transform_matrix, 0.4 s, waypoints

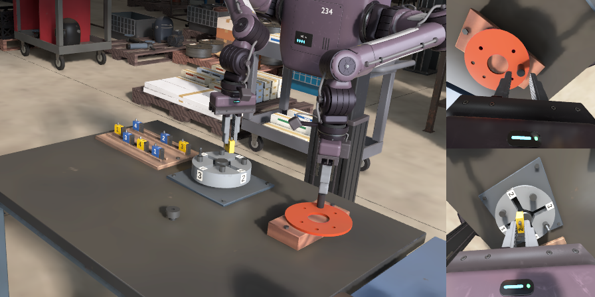R 538 29 134, 0 0 -100, 89 -46 0, 13. L 532 317 101, 0 0 -100, -88 -47 0, 34. Base. Camera 1679 924 660, -73 -58 -36, -65 76 8
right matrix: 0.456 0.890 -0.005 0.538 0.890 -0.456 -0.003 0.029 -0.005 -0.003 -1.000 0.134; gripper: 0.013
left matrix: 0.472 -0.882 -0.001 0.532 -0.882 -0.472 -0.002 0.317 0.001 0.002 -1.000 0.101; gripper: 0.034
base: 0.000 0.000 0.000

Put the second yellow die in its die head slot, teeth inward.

right matrix: 0.072 0.997 0.004 0.543 0.997 -0.072 0.002 0.053 0.002 0.004 -1.000 0.110; gripper: 0.001
left matrix: 0.472 -0.882 0.002 0.533 -0.882 -0.472 -0.001 0.316 0.002 -0.001 -1.000 0.101
